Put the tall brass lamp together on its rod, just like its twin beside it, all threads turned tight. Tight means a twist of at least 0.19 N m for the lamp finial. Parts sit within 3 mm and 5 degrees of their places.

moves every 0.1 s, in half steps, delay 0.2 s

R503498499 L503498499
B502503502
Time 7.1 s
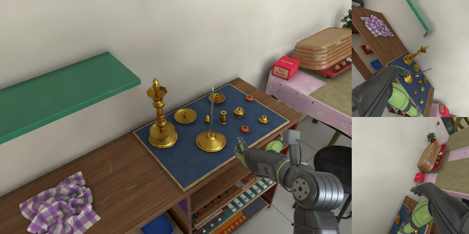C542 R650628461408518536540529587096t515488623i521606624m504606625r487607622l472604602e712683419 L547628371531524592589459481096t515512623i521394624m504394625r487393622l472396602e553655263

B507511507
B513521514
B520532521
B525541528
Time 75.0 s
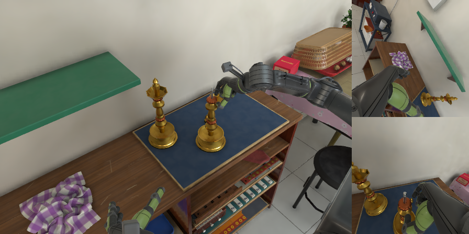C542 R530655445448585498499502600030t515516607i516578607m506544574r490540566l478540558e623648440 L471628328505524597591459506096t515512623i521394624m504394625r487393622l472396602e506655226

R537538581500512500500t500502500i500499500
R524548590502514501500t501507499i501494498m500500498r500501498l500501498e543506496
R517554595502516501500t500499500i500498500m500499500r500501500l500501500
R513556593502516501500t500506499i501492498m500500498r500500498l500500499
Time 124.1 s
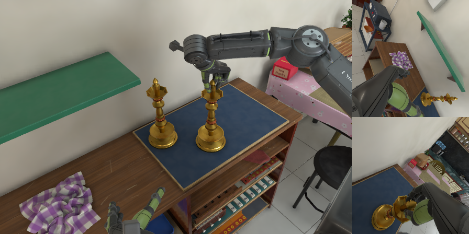C542 R524640445502600501568498573017t515531624i524563625m506563625r490542556l478541551e582591418 L471628328505524597591459506096t515512623i521394624m504394625r487393622l472396602e506655226

R502500501497420501500t500496500i500504500m500504500r500499500e564474530
R504500500500400500500
R506498499500396500500i500501500
R504496498499396502500r500501500e590500544
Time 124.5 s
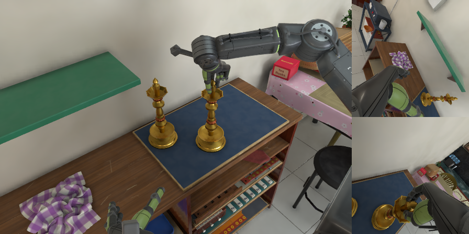C542 R524640445502600501528499596025t515527624i524567625m506567625r490541556l478541551e593588423 L471628328505524597591459505096t515512623i521394624m504394625r487393622l472396602e506655226

R504496498499396502500t500499500r500500503l500499502
R504496498500396500500i500501500r500499504l500499503
R504498500498398499500r500499507e576538537
R506498501497400501500l501498503
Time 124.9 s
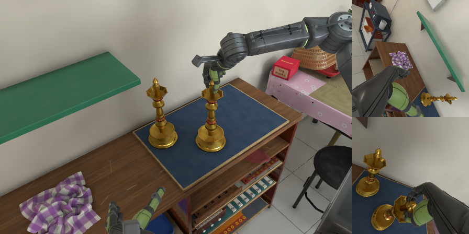C542 R524640444502600501453500588026t515526624i524567625m506568625r491541559l478540553e612590432 L472628328505524597591459506096t515512623i521394624m504394625r487393622l472396602e506655226

R506498501499400502500r500500504l501498503
R505500503499402502500l501499503e531546522
R502498504499406502500r500500502e507552519
R501498503499406502500i499501500l500500502e481568519
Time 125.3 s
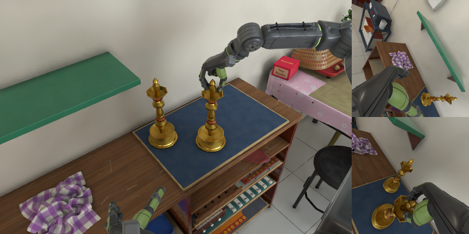C542 R525640444502600500406502533027t515526624i524568625m506568625r491541564l479538557e623600438 L472628328505524597591459506096t515512623i521394624m504394625r487393622l472396602e506655226

R503500502500404500500i499500500m500499500l500500502
R503502502500400500500t500504500i500496500m500495500
R504500500500396500500i500496500
R503500499500422500500t500504500i500501500m500499500
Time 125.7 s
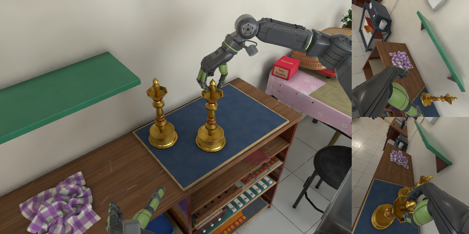C542 R525640445502600500407502464026t515526624i524568625m506566625r491541566l479539559e615611441 L472628329505524597591459506096t515512623i521394624m504394625r487393622l472396602e506655226

R504498498500462500500t501505498i499498499m500497498r499500499l500501499
Rt501515495i499493498m500493496r499500497l500501498
Rt502524491i499488497m500488495l501500497
Ri499488497m500487495r500500497l501501497
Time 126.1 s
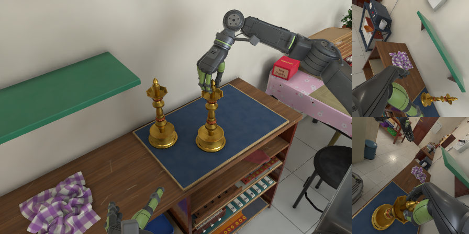C542 R525640445502600500426501433020t515530623i523566625m506565625r490541565l479539558e606613439 L471628328505524597591459506096t515512623i521394624m504394625r487393622l472396602e506656226

Rt503525490i498488496m499486494r500500497
R503496499502528501500l500500498
R504496500502568501500r500500497l500500498
R504496500502594501500t502517495i499492498m501491497l500500498e573482512
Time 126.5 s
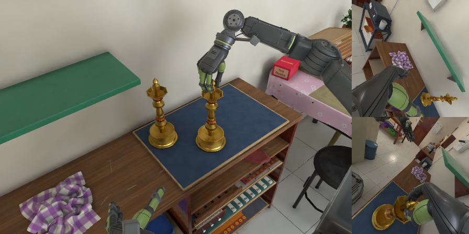C542 R525641445502600500421501439017t515532623i524564625m505564624r490541561l479540555e608613440 L471628328505524597591459506096t515512623i521394624m504394625r487393622l472396602e506656226

R503496499500598500500t502517494m501491496r500501497l500501498
R501496498500598500500t503521492i498489496m500488495r500501497l500501498
R501496498500598500500t503524490i498487496m500486494l500501498e520458491
R501496498502600501500r500501498
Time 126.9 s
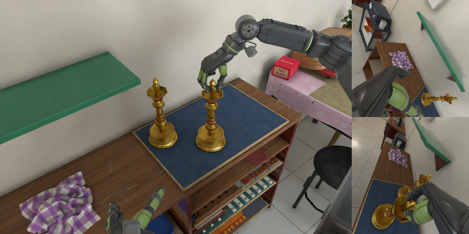C542 R525641444502600500400502504018t515532623i524565625m506564625r490541558l478541552e621609441 L472628328505524597591459506096t515512623i521394624m504394625r487393622l472396602e506656226

R501496498502602501500l500501499
R498498499500602500500t504524490r500502499
R498498499499604502500e439456474
R500498500500604500500
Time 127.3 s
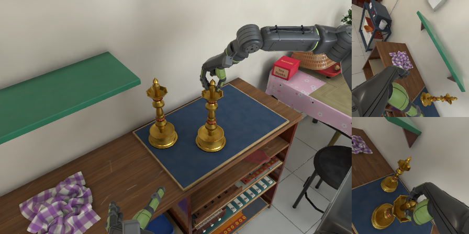C542 R524641444502600500429501570017t514532623i524564625m507564625r490542556l478542551e617600437 L472628328505524597591459506096t515512623i521394624m504394625r487393622l472396602e506655226

R500498500500604500500
R499500502500604500500e411480457
R501500503500604500500e410482451
R502500501498604499500e410474437
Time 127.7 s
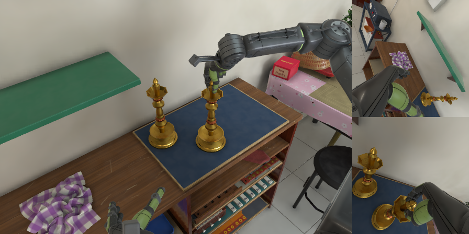C542 R524640445501600500497500600017t514531623i524563625m507564625r490543556l478542551e601593430 L471628328505524597591459506096t515512623i521394624m504394625r487393622l472396602e506655226

R501500503498604499500t506526490i497490496m499488495e411486435
R502500501500584500500
R502500501500544500500
R503500502497514501500
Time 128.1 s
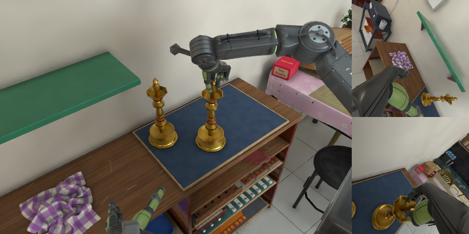C542 R524640445502600501563498578017t514531623i523563624m506564625r490543556l478542551e584591419 L471628328505524597591459506096t515512623i521394624m504394625r487393622l472396602e506655226

hold
hold
R503500502498504499500t503515495i499494498m500493497
R503502502498500499500t500501500i500499500m500499500
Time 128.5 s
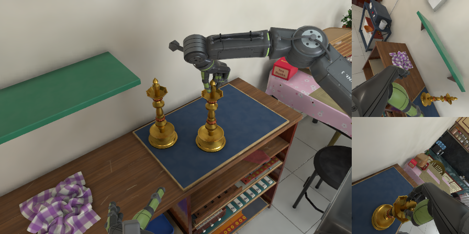C542 R524640445501600501567498574017t515531623i523564624m506564625r490543556l478542551e582592418 L472628328505524597591459506096t515512623i521394624m504394625r487393622l472396602e506655226

R502500501499462502500t500498500i500502500m500502500
R503500499497420501500t500497500i500503500m500503500e567474532
R506500499497400501500
R506498499499396502500i500501500
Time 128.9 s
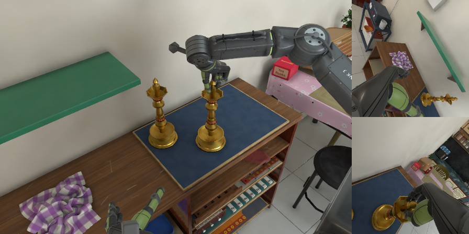C542 R524640445502600501545499589023t515528624i523565624m506566625r490543556l478542551e588589422 L471628328505524597591459506096t515512623i521394624m504394625r487393622l472396602e506655226

R504496498499396502500i500498500e590500541
R504496498500396500500t500501500i500498500
R503496499500396500500t500499500i500499500r500499501l500500501
R503498499499396502500i500501500m500501500r500498502l501498502e576536537
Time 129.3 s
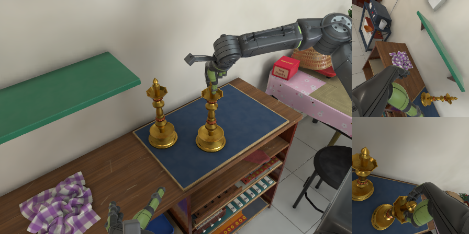C542 R524640445502600501470500596024t514527624i523565624m506567625r490543556l478542551e607589430 L472628328505524597591459506096t515512623i521394624m504394625r487393622l472396602e506655226

R504498500499398502500
R506498501499402502500r500499502l501499503
R505498503500404500500i500502501l500499503
R503498502500406500500t501499501r500499506
